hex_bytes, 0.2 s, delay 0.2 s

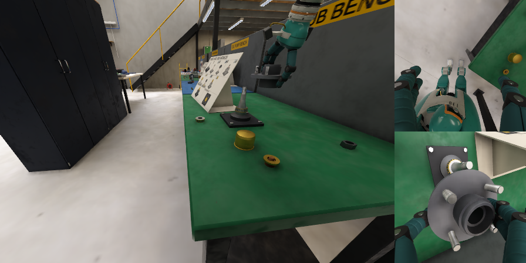R 262 30 493, -3 92 39, -7 -40 92, 84, tips 0 -52 145, 12 50 147, -12 50 147. L -112 -104 150, 0 100 0, 77 0 63, 126, tips 0 75 145, 12 -74 147, -12 -74 147. Camera 217, 0 45 89, 100 0 0

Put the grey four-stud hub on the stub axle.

8F789879F7F68047E9730800800800800800800800800800800800800800800800000800800800800800800800800800
